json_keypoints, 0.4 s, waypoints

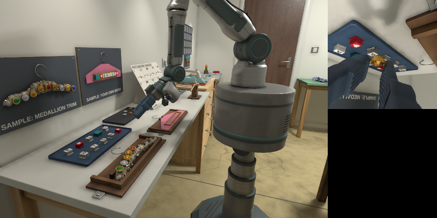R 322 456 92, 23 72 -65, -89 43 16, 19. Base. Camera -269 975 350, 62 -73 -29, -76 -65 0
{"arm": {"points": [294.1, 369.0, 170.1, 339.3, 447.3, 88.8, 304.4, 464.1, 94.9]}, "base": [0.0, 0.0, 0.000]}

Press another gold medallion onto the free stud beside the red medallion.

{"arm": {"points": [214.9, 454.7, 163.9, 235.4, 542.9, 84.6, 216.4, 548.1, 88.0]}, "base": [0.1, -0.2, 0.000]}
